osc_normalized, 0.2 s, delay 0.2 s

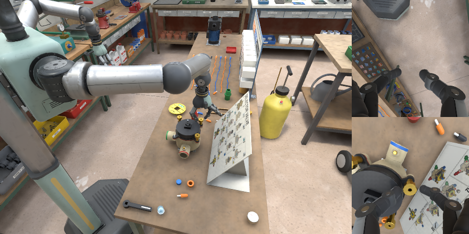R 577 -400 162, 0 -1 -100, 86 -50 0, 32, tips 0 -26 145, 23 101 130, 0 24 146, -23 101 130. L 455 302 285, 0 1 -100, -1 100 1, 32, tips 0 26 145, 23 -103 129, 0 -24 147, -23 -100 131. Base. Camera -65 -874 857, 53 54 -65, 69 -72 -5

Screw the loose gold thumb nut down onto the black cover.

[-0.001, 0.003, -0.003, -0.001, -0.003, 0.643, 0.49, 0.000, 0.000, 0.000, 0.000, 0.000, 0.000, 0.000, 0.000, 0.000, 0.000, 0.000, 0.000, 0.000, 0.000, 0.000, 0.000, 0.000, 0.000, 0.49, 0.000, 0.000, 0.000, 0.000, 0.000, 0.000, 0.000, 0.000, 0.000, 0.000, 0.000, 0.000, 0.000, 0.000, 0.000]
